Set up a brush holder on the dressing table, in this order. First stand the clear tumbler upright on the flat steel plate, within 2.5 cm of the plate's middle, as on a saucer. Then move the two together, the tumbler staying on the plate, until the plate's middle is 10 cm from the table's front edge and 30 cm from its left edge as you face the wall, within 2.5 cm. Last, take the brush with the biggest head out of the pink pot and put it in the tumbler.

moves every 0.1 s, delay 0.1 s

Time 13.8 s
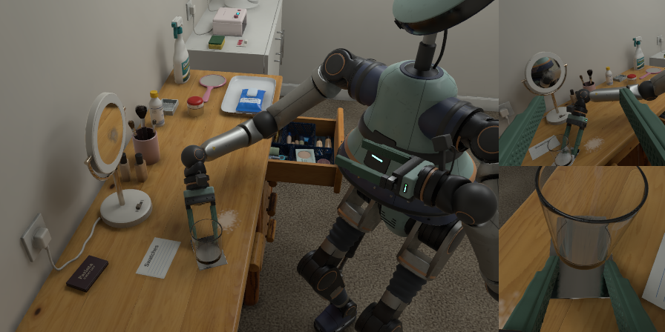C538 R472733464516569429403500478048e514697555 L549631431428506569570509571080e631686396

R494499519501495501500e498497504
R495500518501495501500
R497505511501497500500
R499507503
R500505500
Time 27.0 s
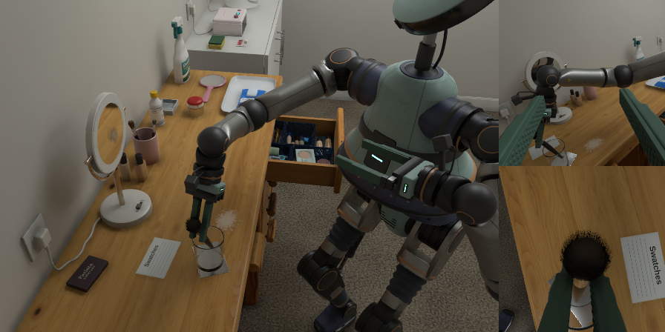C538 R469704440482592465411500546015e503670525 L549631431428506569570509571080e631686396

R500510500
R500505500
hold
hold
R501500500500500500527
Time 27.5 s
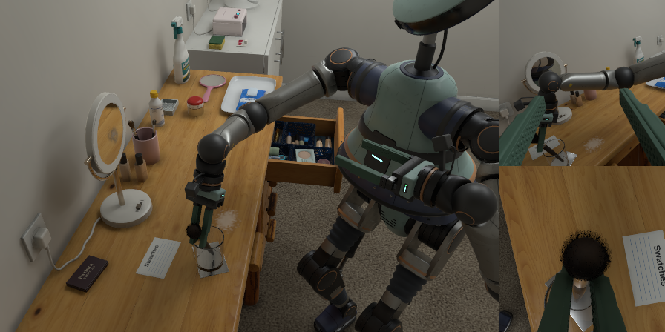C538 R469708441482592465411500546015e503671525 L549631431428506569570509571080e631686396

hold
R500500500
hold
hold
hold
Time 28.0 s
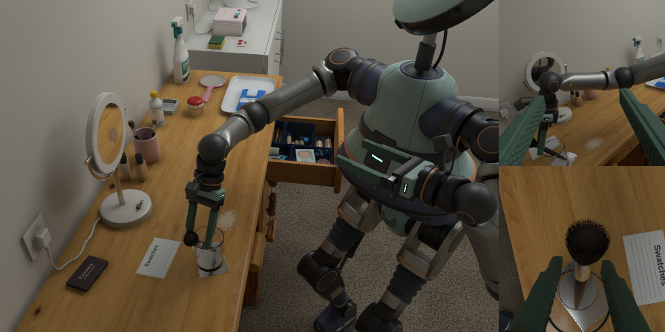C538 R469708441482592465411500547042e503671525 L549631431428506569570509571080e631686396

hold
R502496504
R504491509
R507483517499500500500
R510476522496500502538
R512472525491501504500
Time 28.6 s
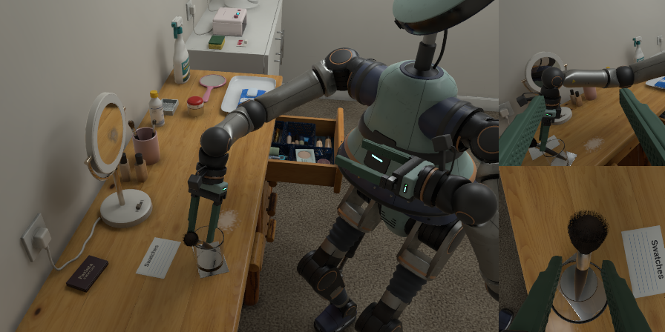C538 R471704444481592465411500546042e502671529 L549631431428506569570509571080e631686396

R512470526488501506500e497512540
R511472524487500507500
R509476520488500507500
R506483513491500505500
R504490508495500502500
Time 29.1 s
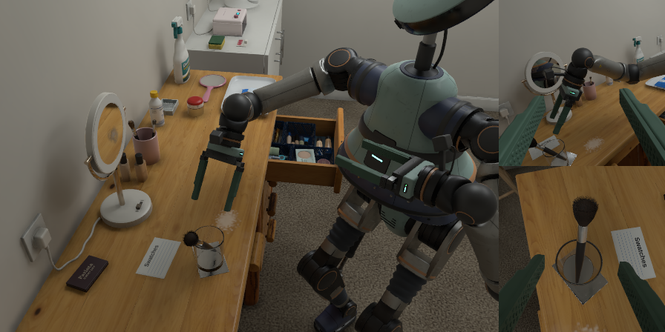C538 R477689456472580447412500547080e500676549 L549631431428506569570509571080e631686396

R502495503
R500498501499500500500
hold
hold
hold
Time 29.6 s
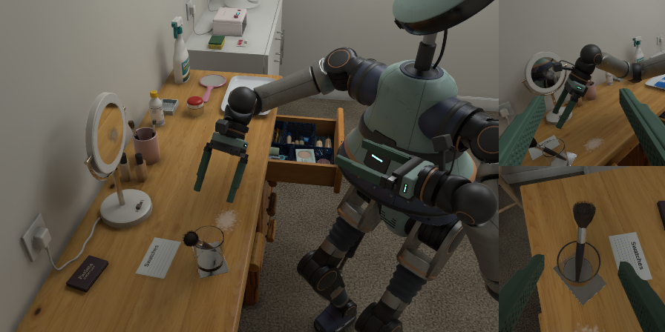C538 R478686458470576443412500547080e501677553 L549631431428506569570509571080e631686396

hold
hold
hold
hold
hold
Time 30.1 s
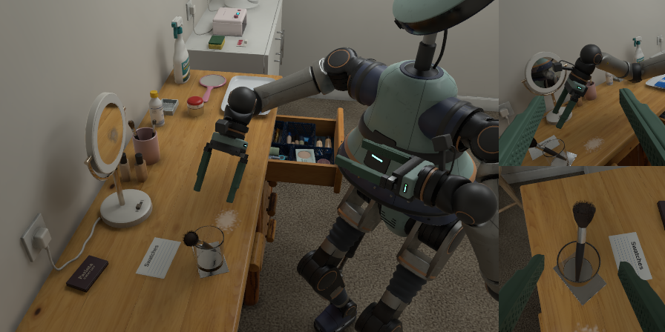C538 R478686458470577443412500547080e501677553 L549631431428506569570509571080e631686396

hold
hold
hold
hold
hold
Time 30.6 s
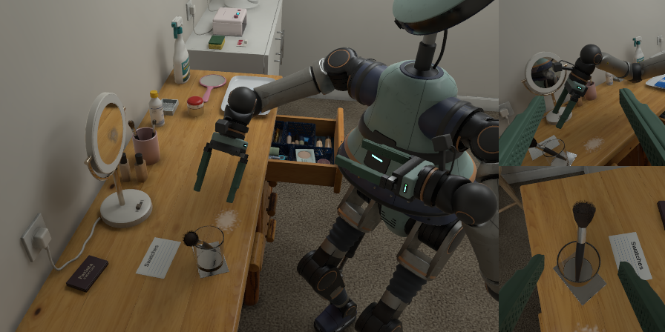C538 R478686458470577443412500547080e501677553 L549631431428506569570509571080e631686396

done
